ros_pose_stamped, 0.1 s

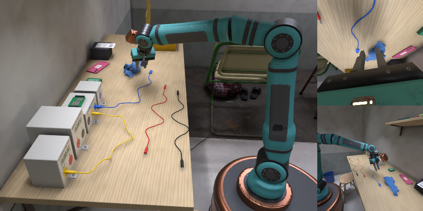R 760 -195 97, 27 -42 -87, 85 53 1, 30. Camera 352 983 675, 21 -81 -55, -96 -26 1
pose: {position: {x: 0.7598, y: -0.1953, z: 0.0968}, orientation: {x: 0.471, y: 0.843, z: -0.122, w: 0.227}}
gripper: {position: 0.0298}

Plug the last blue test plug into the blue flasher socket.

pose: {position: {x: 0.7458, y: -0.2744, z: 0.0851}, orientation: {x: 0.583, y: 0.770, z: -0.157, w: 0.205}}
